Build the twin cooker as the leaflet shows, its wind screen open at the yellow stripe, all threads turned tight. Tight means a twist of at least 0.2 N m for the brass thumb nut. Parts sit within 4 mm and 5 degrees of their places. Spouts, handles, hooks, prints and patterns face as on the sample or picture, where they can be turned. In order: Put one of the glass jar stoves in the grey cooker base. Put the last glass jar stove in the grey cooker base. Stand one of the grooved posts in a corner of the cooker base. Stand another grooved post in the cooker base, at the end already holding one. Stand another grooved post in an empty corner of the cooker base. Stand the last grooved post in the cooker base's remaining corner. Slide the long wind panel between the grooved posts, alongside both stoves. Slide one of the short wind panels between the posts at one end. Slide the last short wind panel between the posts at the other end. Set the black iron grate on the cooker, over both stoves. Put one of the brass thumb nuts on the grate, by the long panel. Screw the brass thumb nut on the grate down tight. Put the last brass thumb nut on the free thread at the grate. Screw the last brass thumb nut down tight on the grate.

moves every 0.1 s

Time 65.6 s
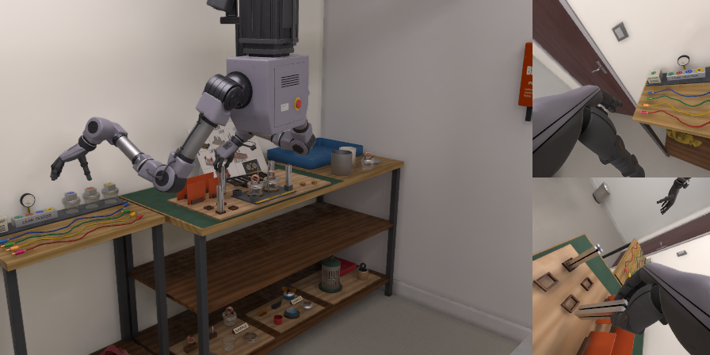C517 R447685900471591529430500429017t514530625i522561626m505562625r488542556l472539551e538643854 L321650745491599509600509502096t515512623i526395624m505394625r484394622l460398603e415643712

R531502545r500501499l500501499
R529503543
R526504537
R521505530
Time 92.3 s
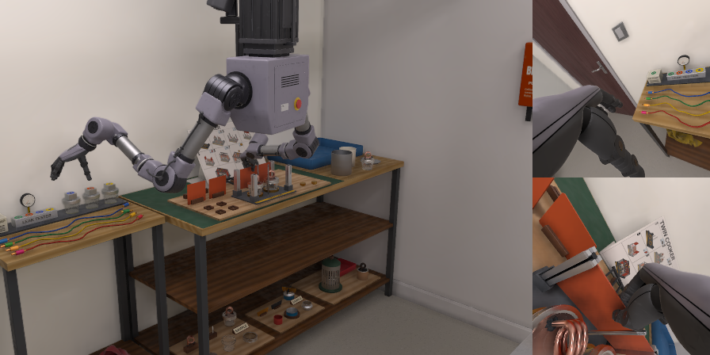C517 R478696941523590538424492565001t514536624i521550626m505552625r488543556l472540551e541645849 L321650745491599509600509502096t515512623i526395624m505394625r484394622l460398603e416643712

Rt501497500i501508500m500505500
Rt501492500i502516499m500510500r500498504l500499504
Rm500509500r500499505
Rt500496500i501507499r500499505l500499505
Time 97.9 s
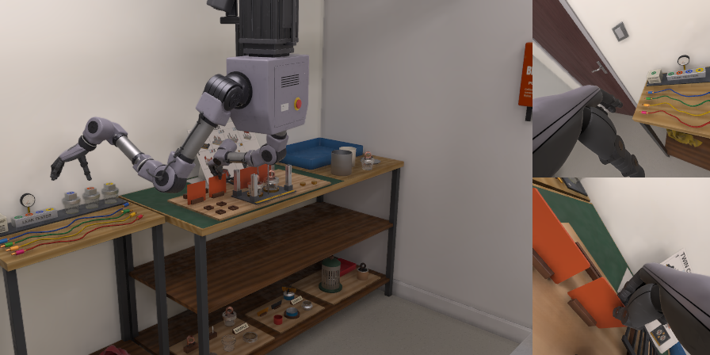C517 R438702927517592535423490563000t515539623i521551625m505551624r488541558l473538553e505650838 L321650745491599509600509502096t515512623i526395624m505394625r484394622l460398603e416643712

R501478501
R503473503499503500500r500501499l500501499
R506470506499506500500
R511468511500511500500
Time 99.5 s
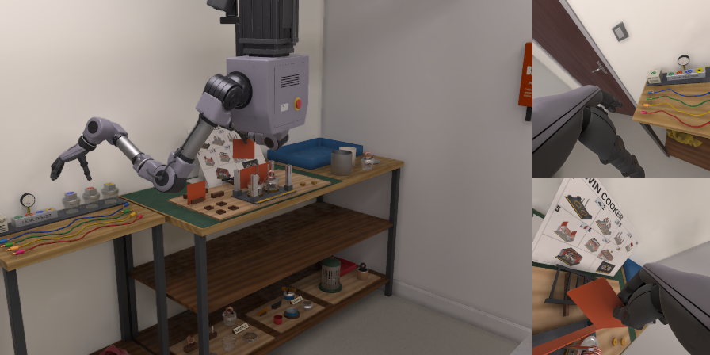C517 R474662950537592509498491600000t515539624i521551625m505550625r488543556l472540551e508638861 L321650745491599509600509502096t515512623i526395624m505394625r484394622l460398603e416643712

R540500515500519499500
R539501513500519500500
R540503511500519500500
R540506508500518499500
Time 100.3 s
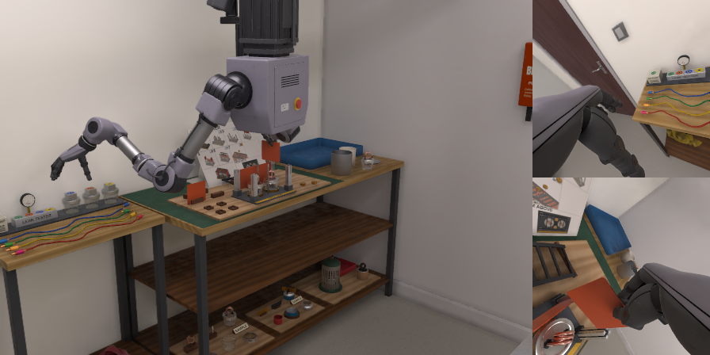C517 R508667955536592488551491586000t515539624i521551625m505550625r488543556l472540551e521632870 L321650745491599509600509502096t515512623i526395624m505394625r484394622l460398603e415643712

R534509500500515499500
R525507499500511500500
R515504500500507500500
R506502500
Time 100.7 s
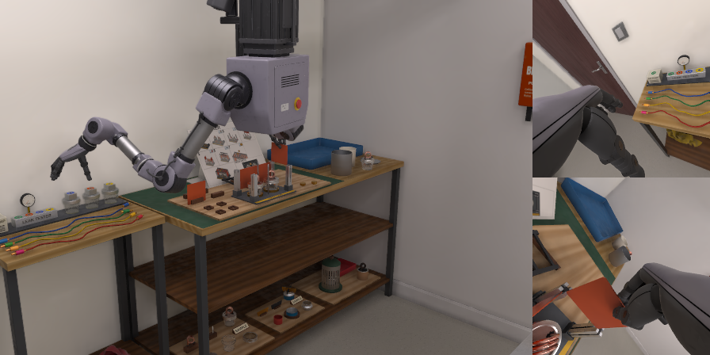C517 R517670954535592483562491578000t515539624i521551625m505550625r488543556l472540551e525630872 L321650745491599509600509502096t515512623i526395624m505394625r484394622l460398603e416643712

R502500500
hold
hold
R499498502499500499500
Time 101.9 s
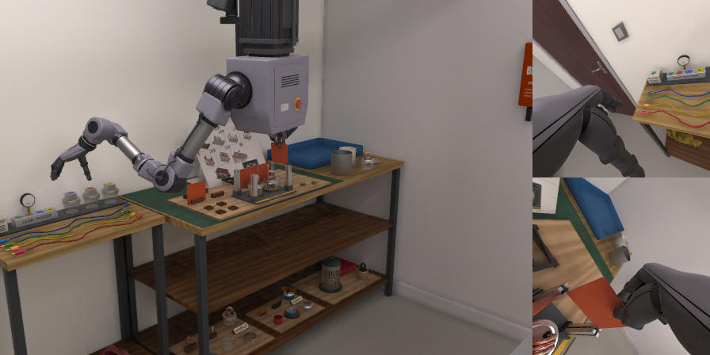C517 R516669956539590478561492579000t515539624i521551625m505550625r488543556l472540551e519628874 L321650745491599509600509502096t515512623i526395624m505394625r484394622l460398603e416643712

R498502502
R499503501
R500504500
R501504500
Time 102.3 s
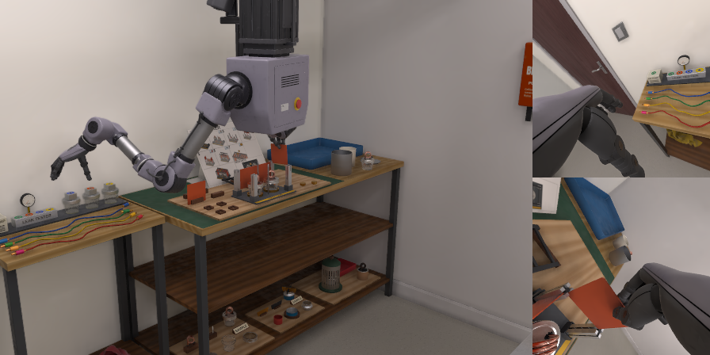C517 R516671957539590478562492578000t515539624i521551625m505550624r488543556l472540551e518628874 L321650745491599509600509502096t515512623i526395624m505394625r484394622l460398603e416643712

R501504499501500501500
R502505498502500502500
R503507497503500503500
R503506497503500503500
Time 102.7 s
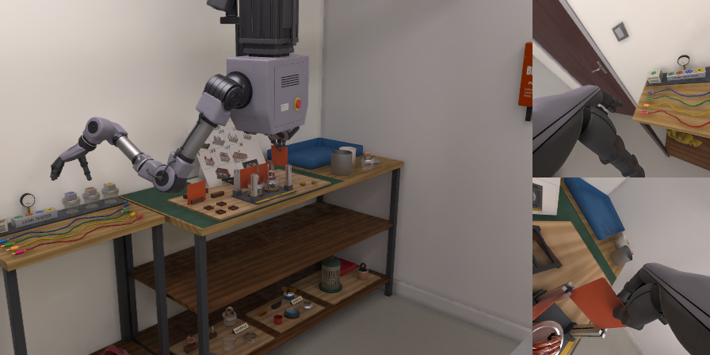C517 R516673956536591481562492578000t515539624i521551625m505550624r488543556l472540551e521630872 L321650745491599509600509502096t515512623i526395624m505394625r484394622l460398603e416643712

R503505497502500503500m500491495
hold
hold
hold
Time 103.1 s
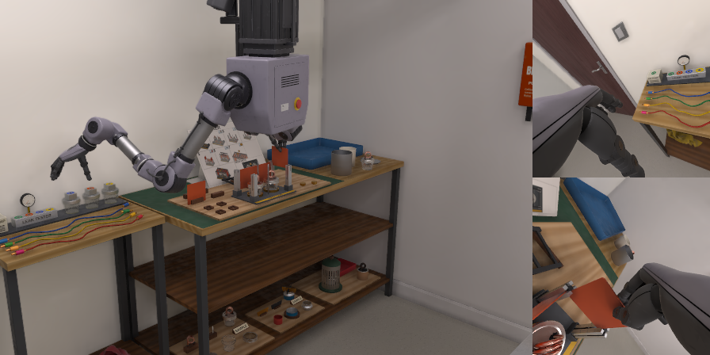C517 R517674955534592483562492578000t515539624i521551625m505550625r488543556l472540551e524631871 L321650745491599509600509502096t515512623i526395624m505394625r484394622l460398603e415643712

hold
R501505499
R501511499
R501520499501501501500
R500525500
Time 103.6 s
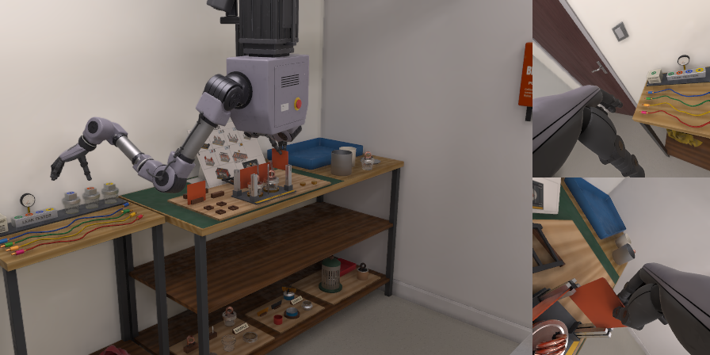C517 R517679955534593483562492578000t515539624i521551625m505550625r488543556l472540551e523632871 L321650745491599509600509502096t515512623i526395624m505394625r484394622l460398603e416643712

R500528500
R500529500
R499527500
R500521500
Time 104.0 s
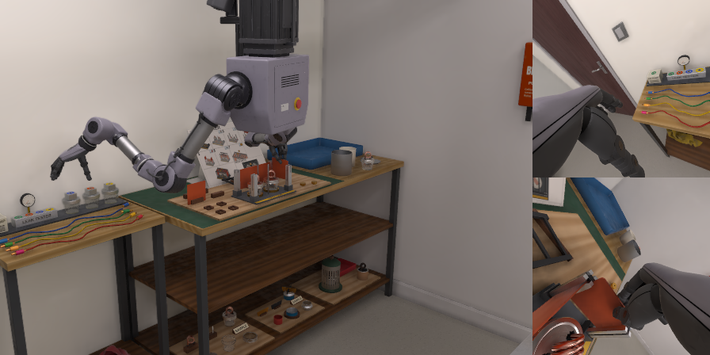C517 R517691955533593483563492577000t515539624i521551625m505550625r488543556l472540551e517633869 L321650745491599509600509502096t515512623i526395624m505394625r484394622l460398603e416643712

R500516500
R500511500
hold
hold
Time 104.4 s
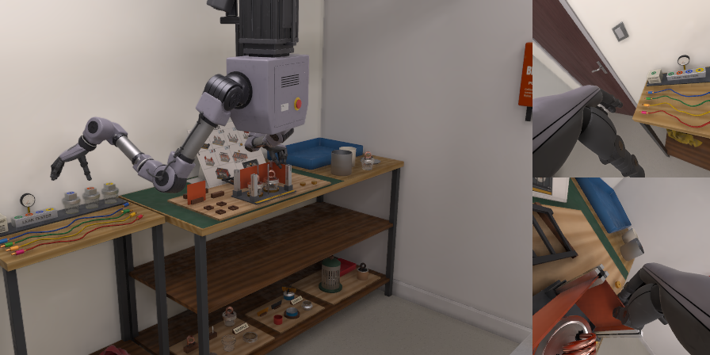C517 R517696955533593483563492577000t515539624i521551625m505550625r488543556l472540551e514632869 L321650745491599509600509502096t515512623i526395624m505394625r484394622l460398603e416643712

R500500500
hold
Rt503519493i499487494m500494497
R500501500t501506498i500495498m500498499
R500502500t500499500i500501500m500501500
R500502500
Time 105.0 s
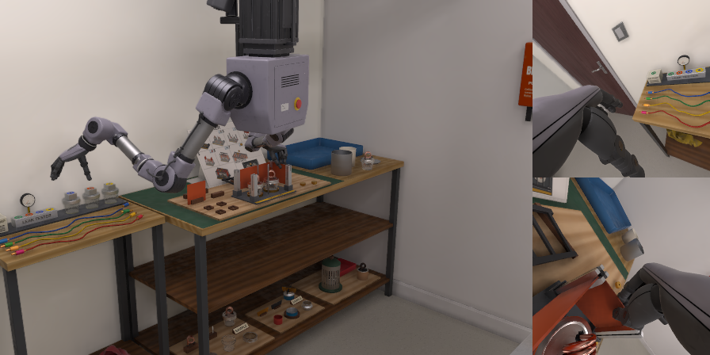C517 R517696955533593483563492578000t515537624i521551625m505551625r488543556l472540551e514632869 L321650745491599509600509502096t515512623i526395624m505394625r484394622l460398603e416643712

Ri500501500m500501500
Rt500500499i500501500m500501500
R500501500t500497500i500503500m500503500
Rt500493500i501509500m500509500r500499503l500499502
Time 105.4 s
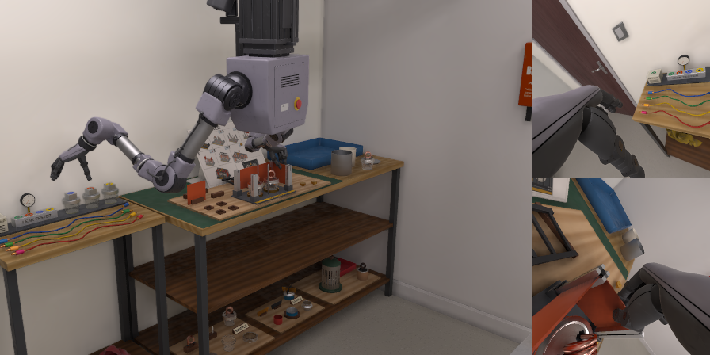C517 R517696955533593483563492578002t514536624i521554625m505553625r488543556l472540551e514632869 L321650745491599509600509502096t515512623i526395624m505394625r484394622l460398603e416643712

Rt501492501i501510500m500510501r500499505l500499504
Rt500495500m500507500r500499505l500499504
Rt500501500i500502500m500502500r500499505l500499505
R500496500t500499500i500503500m500503500r500499505l500499504
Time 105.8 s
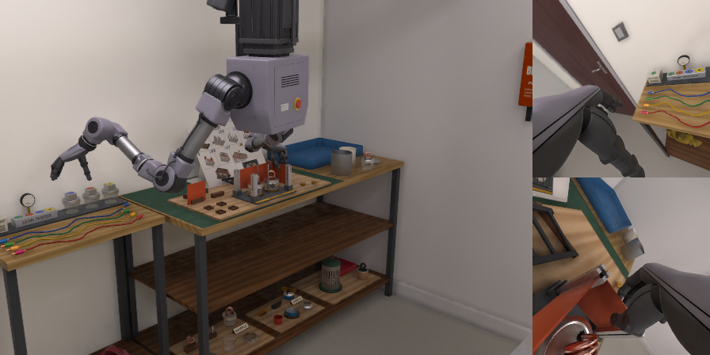C517 R517696955533593483563492578018t515530624i522563625m505562625r488541562l473539556e514632869 L321650745491599509600509502096t515512623i526395624m505394625r484394622l460398603e416643712

R500490500t500496500i500505500m500505500r500499504l500499504
R499481500500499500500m500505500
R497472499
R488468493500494500500
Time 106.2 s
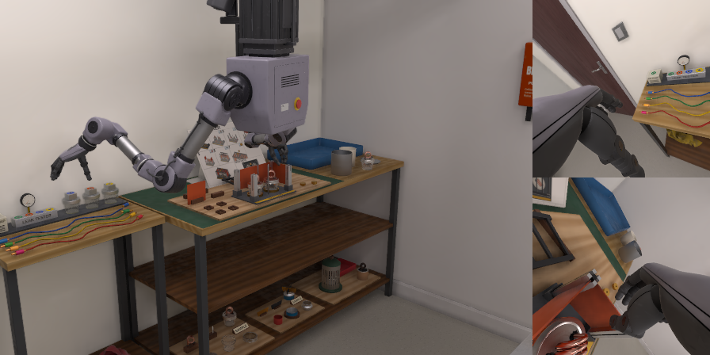C517 R517689955533593484562491578026t515526624i522568625m505567625r489540566l473538560e519633869 L321650745491599509600509502096t515512623i526395624m505394625r484394622l460398603e416643712

R476468486499488500500
R465477480499483499500
R459485478500481499500
R456493476500481500500
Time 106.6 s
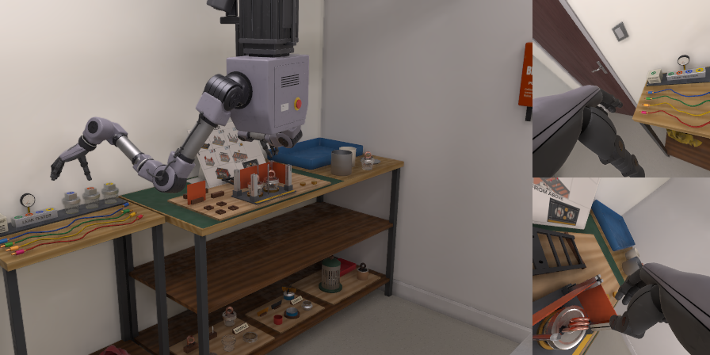C517 R504678948537593492543491590027t515526624i522568625m505568625r489540566l473538560e523638863 L321650745491599509600509502096t515512623i526395624m505394625r484394622l460398603e416643712

R454497475499480500500
R454500475499481500500
R454500475500481500500
R454501475500480500500
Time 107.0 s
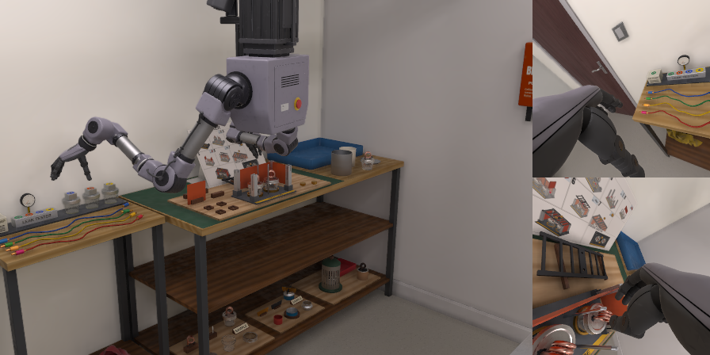C517 R484678938538592502516491598027t515526624i522568625m505568625r489540566l473538560e517644854 L321650745491599509600509502096t515512623i526395624m505394625r484394622l460398603e416643712

R455502476500481500500
R455504476500481500500
R455507475500480501500
R457510475500481501500
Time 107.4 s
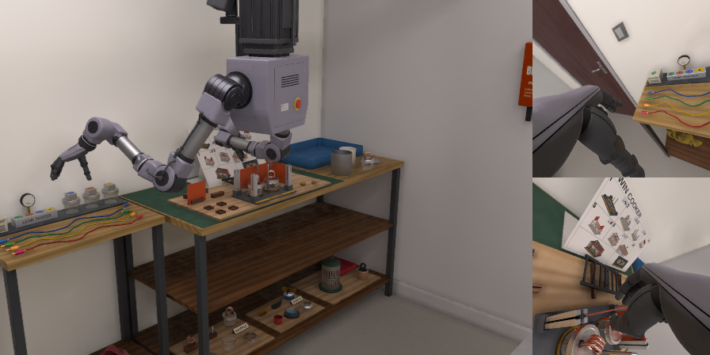C517 R465679928536592513487491599027t515526624i522568625m505568625r489540566l473538560e509649843 L321650745491599509600509502096t515512623i526395624m505394625r484394622l460398603e416643712

R457512476500481500500
R456513476500480500500
R457514477500480501500
R457515476500481501500
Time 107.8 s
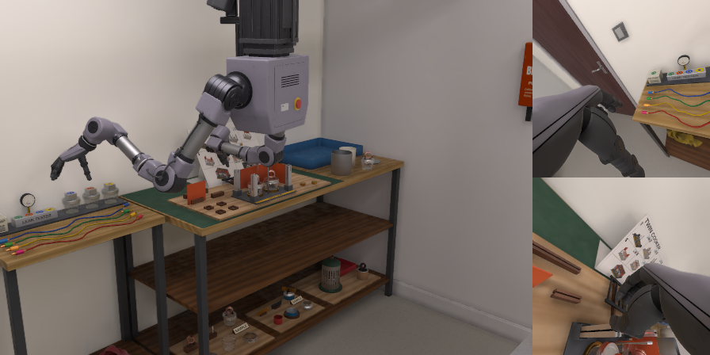C517 R446684919531592523460491591027t515526624i522568625m505568625r489540566l473538560e501651832 L321650745491599509600509502096t515512623i526395624m505394625r484394622l460398603e416643712

R458515477500481500500
R457515477500480500500
R458515477500481501500
R461514478500482501500
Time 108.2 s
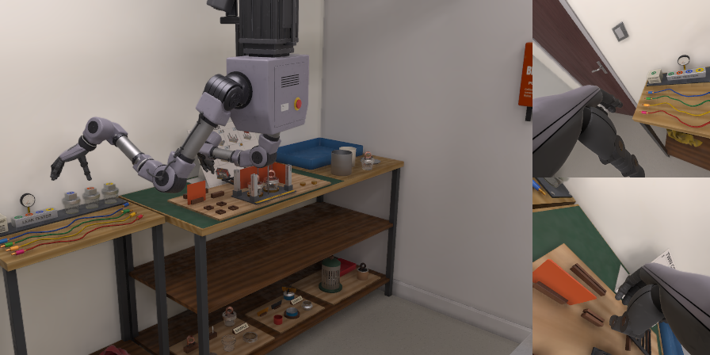C517 R427691909524592531436491576027t515526624i522568625m505568625r489540566l473538560e494650825 L321650745491599509600509502096t515512623i526395624m505394625r484394622l460398603e416643712

R466513481500484501500
R475509487500488501500
R484506491500493501500
R492503495500496500500
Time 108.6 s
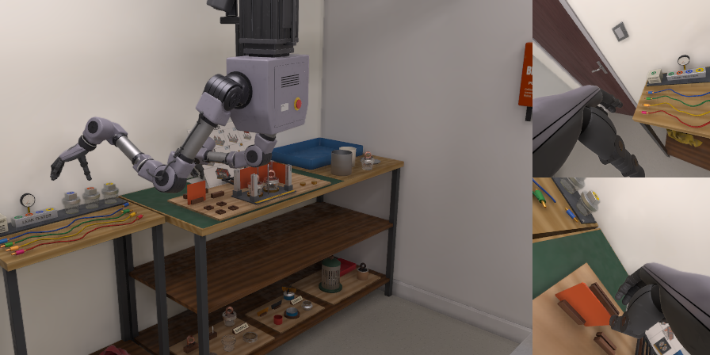C517 R416695903518592535423490564027t515526624i522568625m505568625r489540566l473538560e489649822 L321650745491599509600509502096t515512623i526395624m505394625r484394622l460398603e416643712

hold
hold
R500505500
R500511500
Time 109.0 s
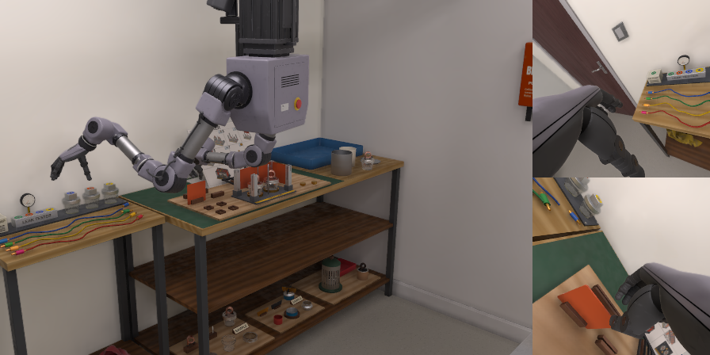C517 R415696903517592535422491562027t515526624i522568625m505568625r489540566l473538560e489649822 L321650745491599509600509502096t515512623i526395624m505394625r484394622l460398603e416643712

R500516500
R500518500
R500516500
R500512501
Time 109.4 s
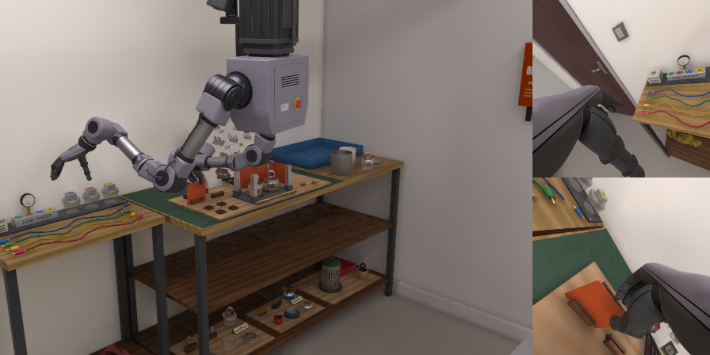C517 R415703903517592535422491562027t515526624i522568625m505568625r489540566l473538560e489649822 L321650745491599509600509502096t515512623i526395624m505394625r484394622l460398603e416643712

R500506501
hold
hold
R501502500t500503500i500496500m500497500
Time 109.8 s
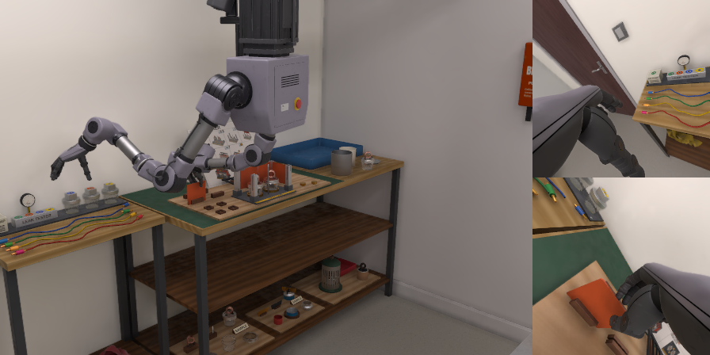C517 R415704903517592535422491562027t515526624i522568625m505568625r489540566l473538560e489649823 L321650745491599509600509502096t515512623i526395624m505394625r484394622l460398603e416643712

R501503500t500504500i500495500m500495500
Ri500495500
Rt500503500i499495500m500495500
Rt500503500i500495500m500495500
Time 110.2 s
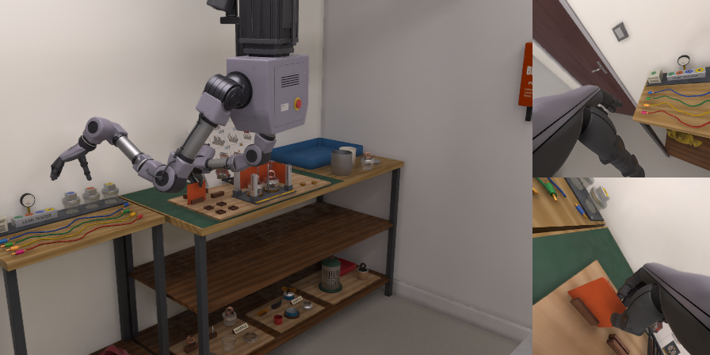C517 R415705903517592535422491562016t515530624i522561626m505561625r489540566l473538560e489649823 L321650745491599509600509502096t515512623i526395624m505394625r484394622l460398603e416643712

Rt500503500i499494500m500495500
Rt500503501i499494500m500495500
Rt500503501i499494500m500495500
Rt500504500i499494500m500495500
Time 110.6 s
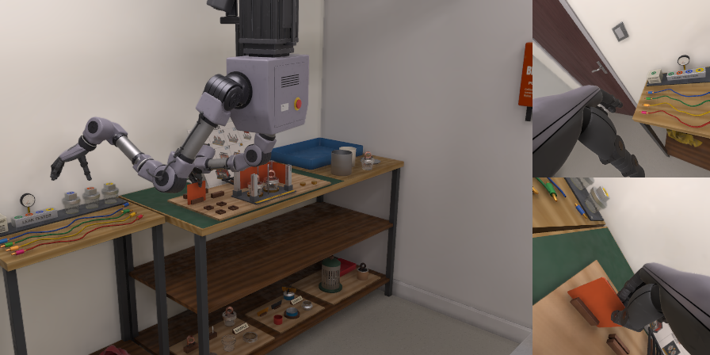C517 R415705903517592535422491562005t515534625i521554626m505555625r489540566l473538560e489649823 L321650745491599509600509502096t515512623i526395624m505394625r484394622l460398603e416643712

Rt500506500m500495500
Rt500506500
Rt500502500i500497499m500499500
Rt501511496i499491497m500496497r500500499l500500499
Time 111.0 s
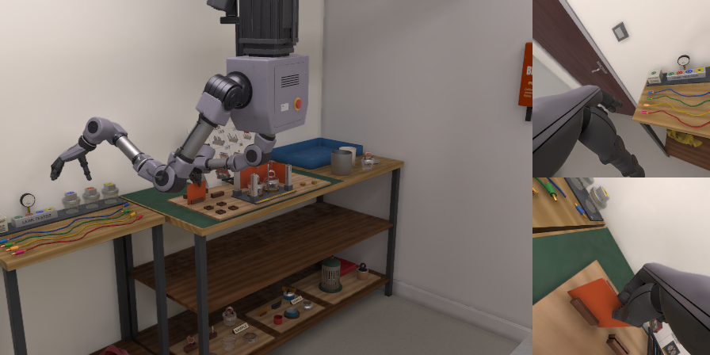C517 R415705903517592535422491562000t515537625i521552626m505552626r489540566l473538560e489649823 L321650745491599509600509502096t515512623i526395624m505394625r484394622l460398603e416643712

R500501500t503521490i499486494m500491494r500500497l500500497
Rt504528487i499483493m500488493
Rr500500497l500500498
Ri499482492r500500497l500500498
